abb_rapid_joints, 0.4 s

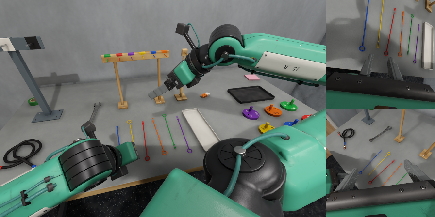R joints 73 128 -46 144 -71 50 15, 350 -429 261, 74 13 -66, 17 -99 0, 110. L joints 77 -5 -82 114 52 -76 83, 359 -259 84, 23 -60 -77, -62 -70 36, 34. Torso joints 492. Camera 102 -74 498, 45 -66 -60, -82 -57 0
T_ROB_R: MoveAbsJ [72.5,128.3,-46.2,143.5,-70.8,50.4,15.2], vmax, fine, tool0;
T_ROB_R: g_MoveTo 110.0;
T_ROB_L: MoveAbsJ [76.6,-4.7,-82.3,114.4,51.7,-76.0,82.7], vmax, fine, tool0;
T_ROB_L: g_MoveTo 34.4;
Set_torso [492.2];

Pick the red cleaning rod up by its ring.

T_ROB_R: MoveAbsJ [72.5,128.3,-46.1,143.5,-70.8,50.4,15.3], vmax, fine, tool0;
T_ROB_L: MoveAbsJ [81.8,-12.5,-90.1,110.4,46.1,-74.6,70.3], vmax, fine, tool0;
